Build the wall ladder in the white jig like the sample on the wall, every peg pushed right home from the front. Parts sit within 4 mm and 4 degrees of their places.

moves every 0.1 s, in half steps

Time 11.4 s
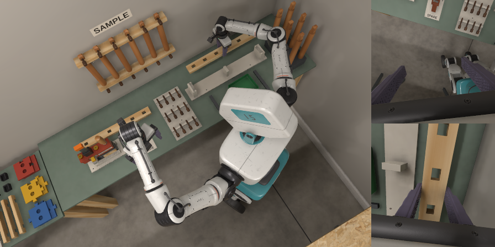C570 R511881492500600501452499587050e574800455 L426789319500600500560500580128e457746255

R516446424
R519474413
R519504413e545496494
R517522421e536502495
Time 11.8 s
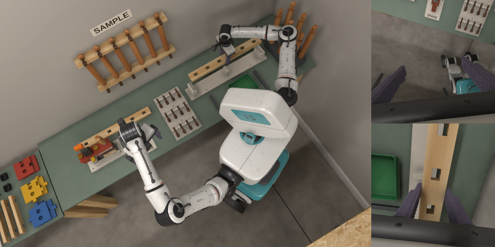C570 R515877474500600501452499587050e585797454 L426789319500600500560500580128e457746255

R513524443e523506497
R509516466e512500498
R502506483e506500499
hold
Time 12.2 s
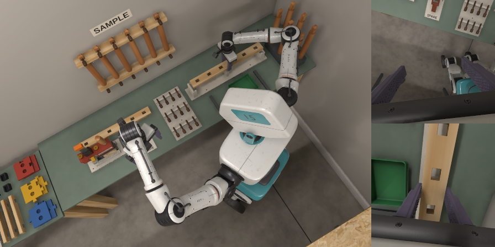C570 R516880467500600500452500587050e589798454 L426789319500600500560500580128e457746255

hold
R500500500
R500502500
R499510498
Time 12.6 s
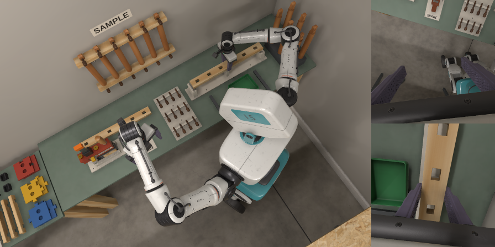C570 R516881467500600500451500587050e589798454 L426789319500600500560500580128e457746255

R499518498499500498500
R497522499
R497522499
R500518500
